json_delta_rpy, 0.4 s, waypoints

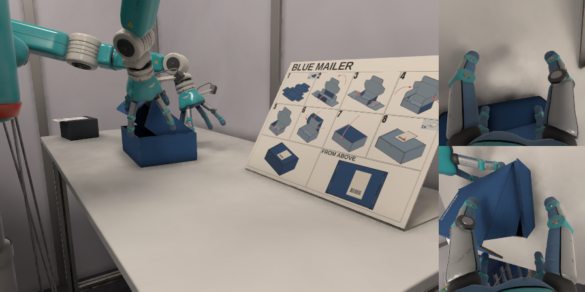R 413 -104 133, 29 45 -85, -83 -32 -46, 126, tips 0 -73 123, 73 0 123, 0 73 123, -74 0 122. L 612 -31 68, 23 -28 -93, 57 -74 36, 126, tips 0 73 123, 73 0 123, 0 -73 123, -72 0 123. Base. Camera 74 -947 244, 54 82 -21, 83 -55 -2

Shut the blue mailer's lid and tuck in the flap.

{"right": {"position": {"x": 14.0, "y": -0.8, "z": -31.7}, "rotation": {"roll": 0.2, "pitch": 2.3, "yaw": -0.3}, "thumb": {"thumb_x": 0.0, "thumb_y": 0.8, "thumb_z": 0.3}, "index": {"index_x": -0.2, "index_y": 0.0, "index_z": -0.4}, "middle": {"middle_x": 0.0, "middle_y": -0.4, "middle_z": 0.1}, "ring": {"ring_x": 2.4, "ring_y": 0.0, "ring_z": 1.2}}, "left": {"position": {"x": 0.4, "y": 0.2, "z": 0.5}, "thumb": {"thumb_x": 0.0, "thumb_y": -0.4, "thumb_z": 0.0}, "index": {"index_x": -0.1, "index_y": 0.0, "index_z": 0.1}, "middle": {"middle_x": 0.0, "middle_y": 0.7, "middle_z": -0.3}, "ring": {"ring_x": -0.3, "ring_y": 0.0, "ring_z": -0.2}}}
